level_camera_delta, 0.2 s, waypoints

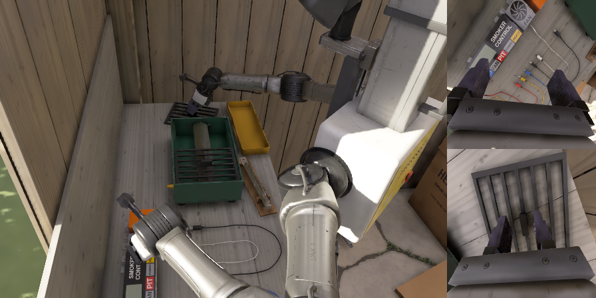R -75 915 1282, -47 88 8, 18 0 98, 36. L -104 716 480, -14 89 44, 80 -16 58, 94. Base. Camera 965, 4 66 75, 100 -6 0

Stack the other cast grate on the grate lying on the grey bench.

R500450490 L500500500499500500500 B500500500
